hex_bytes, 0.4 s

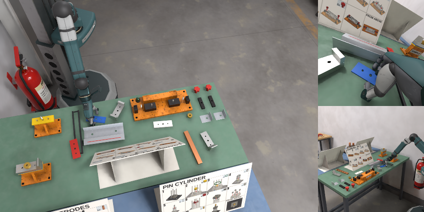R -275 1258 639, 30 95 -3, -8 0 -100, 31, tips 15 15 107, 16 78 108, 6 44 74. Base. Camera 1259, 6 86 51, 100 -7 0

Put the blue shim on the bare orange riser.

7F780182F800800800B1180D8277F78077E0800800800800800800800
